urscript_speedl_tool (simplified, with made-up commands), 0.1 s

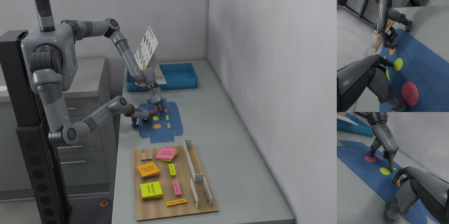R -152 900 1539, 9 97 21, 93 -16 32, 36, tips 18 10 111, 27 80 112, 6 44 74, -13 40 67. L -69 894 1662, 31 95 4, -19 2 98, 72, tips 17 13 121, 29 -107 123, 6 -44 75, -13 -40 67. Base. Camera 909, -1 47 88, 100 3 0

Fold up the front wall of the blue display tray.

right: speedl(in_tool([0.002, 0.007, -0.014, 0.00, 0.00, 0.00]), a=5)
right: rq_move(170)
right: set_thumb([0.000, 0.000, 0.000])
right: set_index([0.000, 0.000, 0.000])
right: set_middle([0.000, 0.000, 0.000])
right: set_ring([0.000, 0.000, 0.000])
left: speedl(in_tool([0.003, 0.001, 0.005, 0.00, 0.00, 0.00]), a=5)
left: rq_move(104)
left: set_thumb([0.000, 0.000, 0.000])
left: set_index([0.000, 0.000, 0.000])
left: set_middle([0.000, 0.000, 0.000])
left: set_ring([0.000, 0.000, 0.000])
set_base([0.000, 0.000, 0.00])
